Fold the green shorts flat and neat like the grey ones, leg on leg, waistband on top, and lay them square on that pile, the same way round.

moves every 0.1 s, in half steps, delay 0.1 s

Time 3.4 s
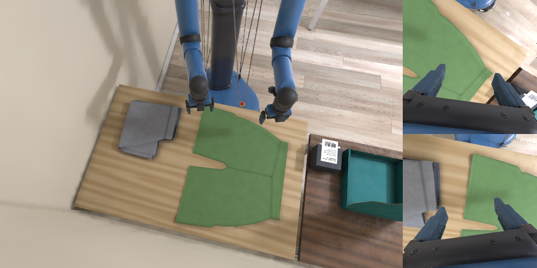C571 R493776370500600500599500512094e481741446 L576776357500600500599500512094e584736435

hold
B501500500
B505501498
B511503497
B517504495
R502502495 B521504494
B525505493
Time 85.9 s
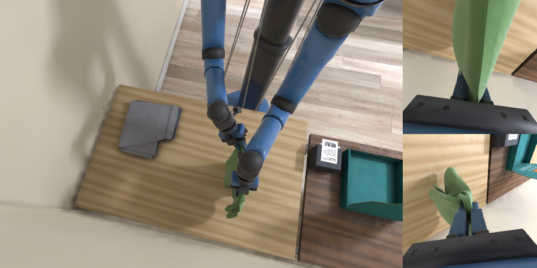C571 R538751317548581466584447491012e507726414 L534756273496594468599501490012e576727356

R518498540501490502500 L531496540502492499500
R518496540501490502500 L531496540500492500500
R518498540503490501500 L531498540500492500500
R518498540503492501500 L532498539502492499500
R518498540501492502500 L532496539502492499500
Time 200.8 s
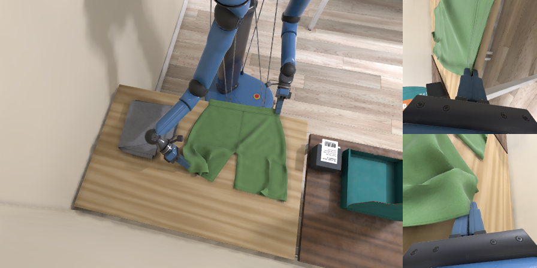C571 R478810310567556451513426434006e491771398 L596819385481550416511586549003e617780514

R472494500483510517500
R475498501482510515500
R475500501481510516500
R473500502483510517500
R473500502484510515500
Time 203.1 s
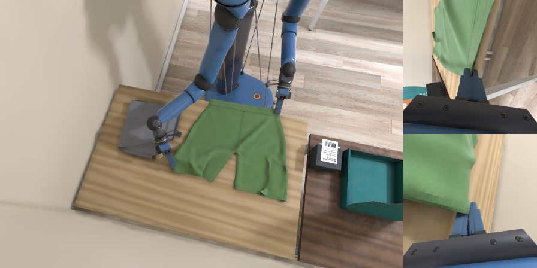C571 R459811311535555425524417450006e497777410 L596819385481550416511586549003e617780514

hold
hold
R500500500500500500510
R502498499
R501494497
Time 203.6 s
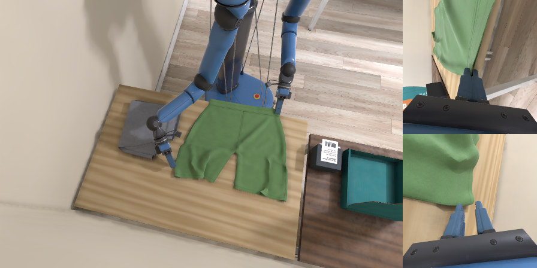C571 R459811311535556425524417450024e497777410 L596819385481550416511586549003e617780514

R503492497
R504490494
hold
R501496497
R500498500
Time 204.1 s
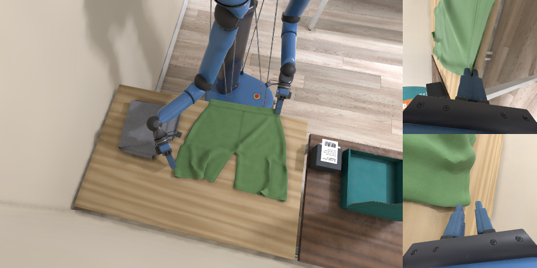C571 R460809310535556425524417450024e497777409 L596819385481550416511586549003e617780514

hold
hold
R502500495504502500496
R504500488508502503490
R504502483511504506500
R505506479516506507484
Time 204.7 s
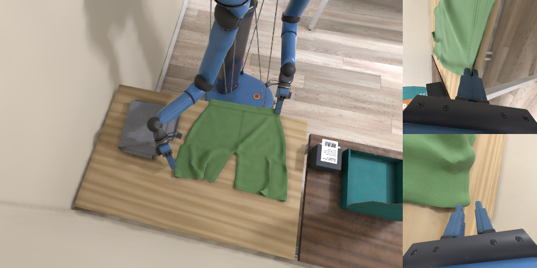C571 R460809308534558426524419447024e497776408 L596819385481550416511586549003e617780514

R506510478521506509500
R507514480525508509493
R506522483526508511500
R504526488525508509500
R502528495517506506500
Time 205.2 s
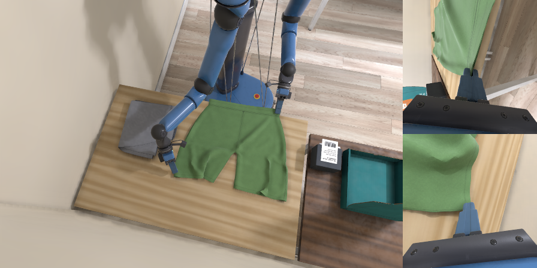C571 R462813303524575438527433430000e497774402 L596819385481550416511586549003e617780514

R499524498510504505500
R500520500
R500514500
R495508504
R489502504
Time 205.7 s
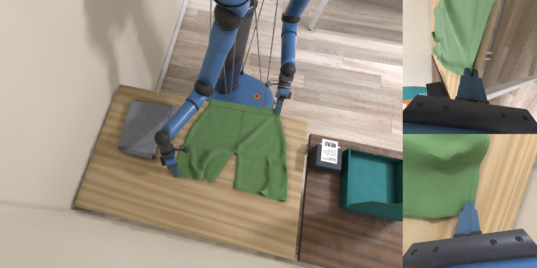C571 R462819302519581444526441423000e497773399 L596819385481550416511586549003e617780514

R483502507
R480502508
R477502507
R479502506
R483502505
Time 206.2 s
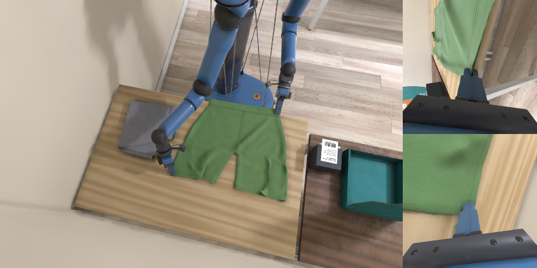C571 R457819304519581444526441424000e495773399 L596819386481550416511586549003e617780514

R484502504
hold
R496502501
hold
hold
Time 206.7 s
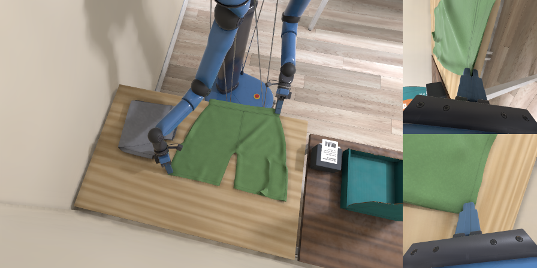C571 R454819305519581444526441424000e494772399 L596819385481550416511586549003e617780514

R500500500
R500488500
R502474499501498502500
R506464500500494504500
R513462499498490507500
R525466499497484514500
